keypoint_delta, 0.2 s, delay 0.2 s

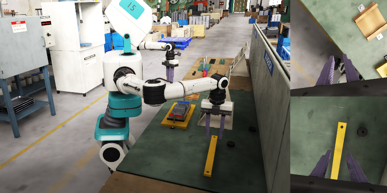R 299 572 959, 0 100 0, 94 0 -35, 46. L 172 551 1744, 0 100 0, 64 0 -77, 26. Base. Camera 668, -1 36 93, 100 3 0

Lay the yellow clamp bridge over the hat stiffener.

R492512482501500501501500500 L500500500 B500500500
